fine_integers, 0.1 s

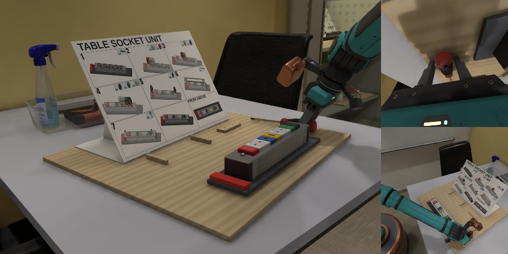R 847 -202 28, 39 22 -89, -49 87 0, 48. Camera 61 414 335, 90 -32 -30, -35 -94 -3
84726,-20238,2843,-6814,25952,1626,4781

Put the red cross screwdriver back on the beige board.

84733,-20215,5167,-6812,25953,1631,5681
